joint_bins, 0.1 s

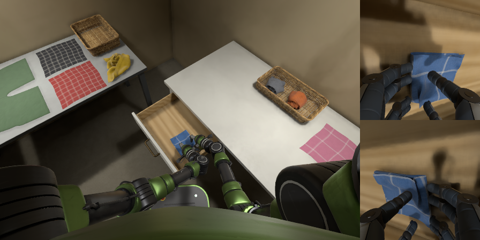R joints -3 -13 78 76 -32 93, 437 -111 693, 25 27 -93, -77 -53 -36, 25, tips 0 -22 145, 12 21 146, -12 20 146. L joints -62 9 54 -63 -79 -60, 393 -48 692, 34 14 -93, 77 53 36, 25, tips 0 22 145, 12 -20 147, -12 -20 147. Torso joints 687. Base. Head -3 62. Camera 96 -5 1674, 47 -2 -88, -5 -100 0

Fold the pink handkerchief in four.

127 127 136 111 125 147 52 128 128 128 128 128 128 128 128 128 130 124 140 133 127 120 52 128 128 128 128 128 128 128 128 128 128 128 128 128 128 128
